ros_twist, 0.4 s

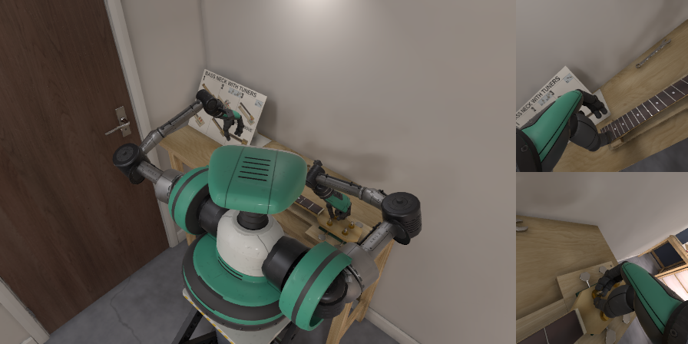R 467 -17 922, -1 1 -100, 60 -80 -1, 9, tips 15 34 124, 23 60 125, 6 56 125, -10 43 56, -22 42 51. L 417 463 1080, -1 0 -100, -100 1 1, 33, tips 15 -23 124, 23 -71 125, 6 -71 125, -10 -40 66, -21 -39 60. Base. Camera -370 -400 1890, 56 51 -65, 68 -73 0

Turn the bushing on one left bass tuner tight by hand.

right_twist: {linear: {x: 0.001, y: 0.001, z: -0.001}, angular: {x: 0.00, y: 0.02, z: -1.51}}
right_gripper: {position: 0.000}
right_thumb: {thumb_x: 0.000, thumb_y: 0.000, thumb_z: 0.000}
right_index: {index_x: 0.000, index_y: 0.000, index_z: 0.000}
right_middle: {middle_x: 0.000, middle_y: 0.000, middle_z: 0.000}
right_ring: {ring_x: 0.000, ring_y: 0.000, ring_z: 0.000}
right_little: {little_x: 0.000, little_y: 0.000, little_z: 0.000}
left_twist: {linear: {x: 0.000, y: 0.000, z: 0.000}, angular: {x: 0.00, y: 0.00, z: 0.00}}
left_gripper: {position: 0.033}
left_thumb: {thumb_x: 0.000, thumb_y: 0.000, thumb_z: 0.000}
left_index: {index_x: 0.000, index_y: 0.000, index_z: 0.000}
left_middle: {middle_x: 0.000, middle_y: 0.000, middle_z: 0.000}
left_ring: {ring_x: 0.000, ring_y: 0.000, ring_z: 0.000}
left_little: {little_x: 0.000, little_y: 0.000, little_z: 0.000}
cmd_vel: {linear: {x: 0.000, y: 0.000}, angular: {z: 0.000}}
